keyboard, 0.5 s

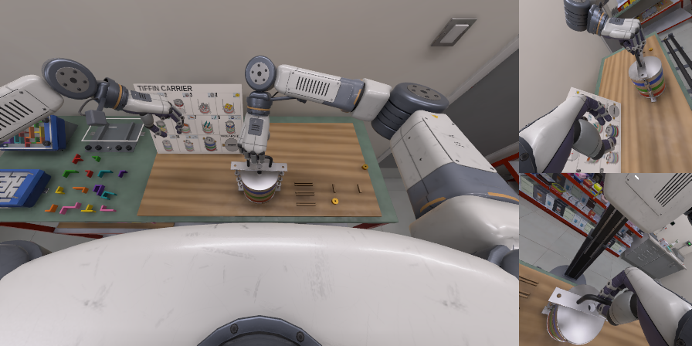R 0 451 280, 0 100 -1, -20 -1 -98, 0, tips 15 37 124, 24 51 125, 6 50 125, -10 40 64, -21 39 58. L -271 414 354, 1 100 -1, -88 1 -47, 28, tips 15 -25 124, 24 -68 125, 6 -69 125, -10 -40 66, -22 -40 59. Base. Head 0 63. Camera 718, 0 89 45, 100 0 0

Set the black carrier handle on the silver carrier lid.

R> d1 f23
